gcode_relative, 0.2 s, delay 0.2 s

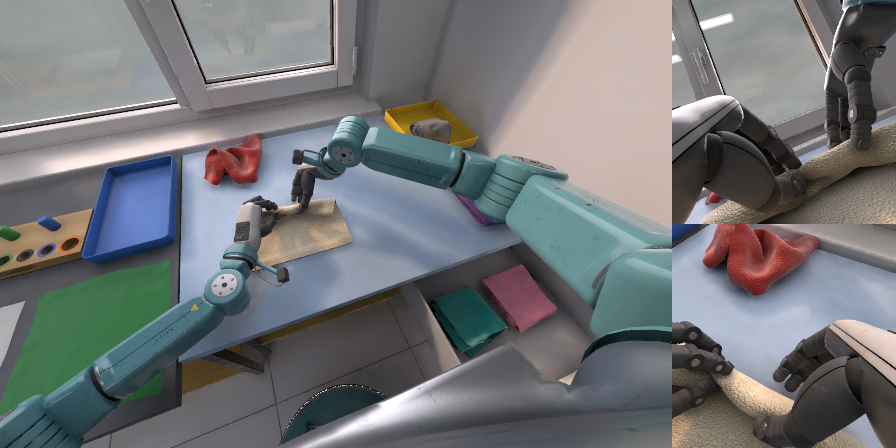R 603 -74 743, -24 47 -85, 96 -2 -28, 39, tips 15 20 125, 21 73 125, 4 74 125. L 602 -6 740, 64 -48 -60, -68 1 -73, 4, tips 15 -36 124, 21 -55 126, 4 -54 126. Base. Head -20 54. Camera 203 -25 1204, 55 -20 -81, -34 -94 0

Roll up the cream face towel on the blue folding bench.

T1 G91 G1 X1.9 Y-2.7 Z3.9 A-1.4 B-2.7 C0.4 S20.7
T1 M100 (thumb) 0.1 2.9 -1.0
T1 M100 (index) 0.0 -2.2 -0.4
T1 M100 (middle) 0.0 -2.3 -0.4
T2 G91 G1 X0.0 Y0.0 Z0.0 A0.0 B0.0 C0.0 S2.3
